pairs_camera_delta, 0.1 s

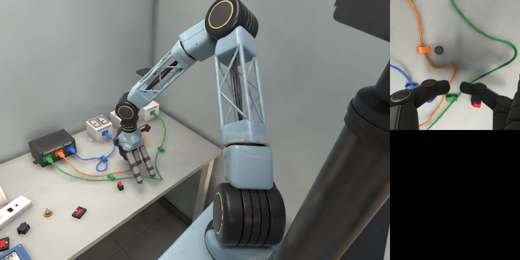R -279 132 1168, -14 78 60, 67 53 -52, 17, tips 0 -22 158, 30 125 157, 0 19 160, -30 125 157. Base. Camera 879, 12 -81 -58

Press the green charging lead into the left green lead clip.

position x=-18 y=+34 z=-16 rotation rx=-2.1 ry=+3.1 rz=+1.3 grip=+1 thumb thumb_x=+0 thumb_y=+0 thumb_z=+0 index index_x=+0 index_y=+0 index_z=+0 middle middle_x=+0 middle_y=+0 middle_z=+0 ring ring_x=+0 ring_y=+0 ring_z=+0 | base forward=+0 left=+0 turn_left=+0.0
